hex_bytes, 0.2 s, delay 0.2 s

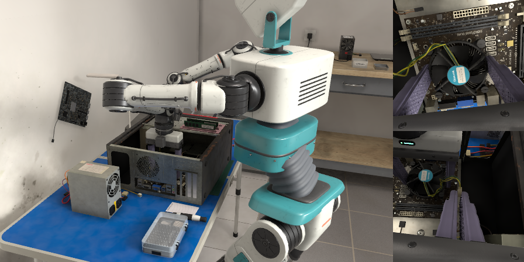R -150 600 1374, -27 77 -58, -91 0 42, 5. L -109 689 1281, 0 100 0, 94 0 -33, 91. Base. Camera 739, 0 38 93, 100 -1 0

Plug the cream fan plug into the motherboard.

800800800800800800F6B8008008058008008002CF800800800
